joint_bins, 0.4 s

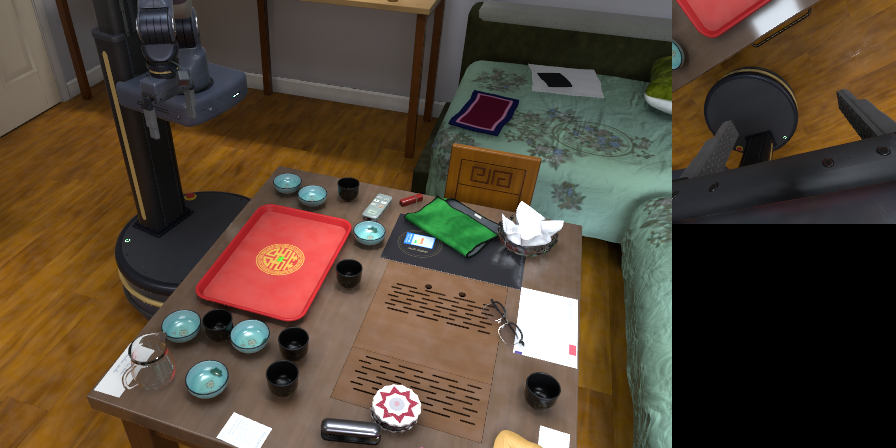R joints 50 27 95 0 57 -50, 324 -310 306, 0 0 -100, 0 -100 0, 110. Torso joints 460. Base. Camera 1273 -1161 930, -41 69 -60, 86 51 1

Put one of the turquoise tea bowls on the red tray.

128 128 128 128 128 128 255 128 144 27 137
